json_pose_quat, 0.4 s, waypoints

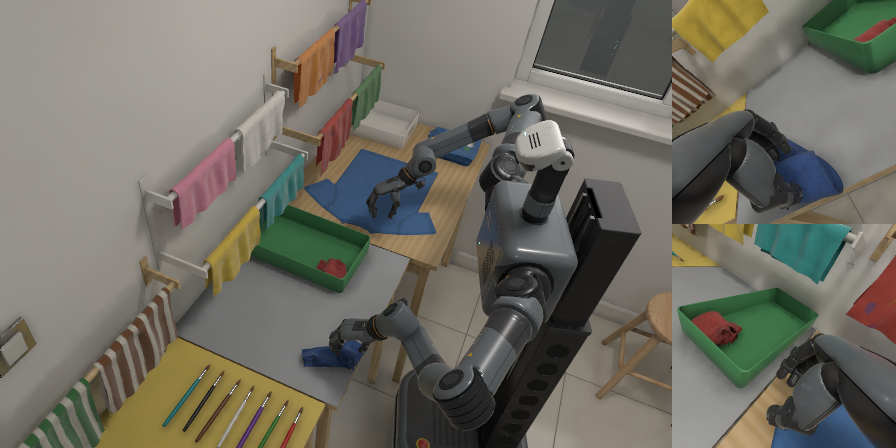R 389 -342 121, 0 26 -97, 100 -4 -1, 35, tips 17 21 123, 26 73 125, 6 73 125, -15 73 121. L 441 148 62, 3 -1 -100, -98 20 -3, 42, tips 17 -18 124, 26 -76 125, 6 -76 125, -15 -76 121. Base. Camera 465 1039 1346, 4 -73 -68, -99 -12 7
{"right": {"position": [0.389, -0.342, 0.121], "rotation": [0.093, -0.717, -0.685, -0.091], "gripper": 0.035, "thumb": [0.017, 0.021, 0.123], "index": [0.026, 0.073, 0.125], "middle": [0.006, 0.073, 0.125], "ring": [-0.015, 0.073, 0.121]}, "left": {"position": [0.441, 0.148, 0.062], "rotation": [0.011, -0.633, 0.774, -0.013], "gripper": 0.042, "thumb": [0.017, -0.018, 0.124], "index": [0.026, -0.076, 0.125], "middle": [0.006, -0.076, 0.125], "ring": [-0.015, -0.076, 0.121]}, "base": [0.000, 0.000, 0.000]}

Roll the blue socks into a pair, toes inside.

{"right": {"gripper": 0.036, "middle": [0.006, 0.072, 0.125], "ring": [-0.015, 0.072, 0.121]}, "left": {"position": [0.418, 0.152, 0.053], "rotation": [-0.010, -0.633, 0.774, 0.010], "gripper": 0.048, "thumb": [0.017, -0.015, 0.124], "index": [0.026, -0.078, 0.125], "middle": [0.006, -0.079, 0.125], "ring": [-0.015, -0.080, 0.121]}}
